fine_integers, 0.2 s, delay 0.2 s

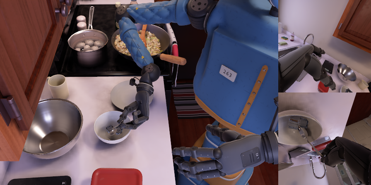R 477 -234 154, 100 -7 3, 7 70 -71, 0, tips 17 40 123, 24 55 124, 6 52 124, -14 43 56. L 529 76 406, 2 -87 -49, -100 2 -9, 96, tips 17 13 122, 29 -106 124, 6 -107 125, -18 -107 121. Camera 864 223 909, -51 -49 -71, -70 72 0
47699,-23408,15441,-5639,14819,-6813,0,1700,4033,12324,2421,5510,12447,560,5177,12405,-1354,4253,5608,52901,7565,40592,15315,-16496,9920,9600,1684,1261,12197,2906,-10594,12350,560,-10686,12460,-1799,-10704,12098

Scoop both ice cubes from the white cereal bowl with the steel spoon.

47440,-23874,16073,-5513,14830,-6310,0,1930,6300,11335,2220,3595,11536,560,4837,12261,-1338,4216,5642,52895,7559,40596,15311,-16499,9930,9600,1683,1261,12197,2905,-10594,12350,560,-10685,12460,-1799,-10704,12098
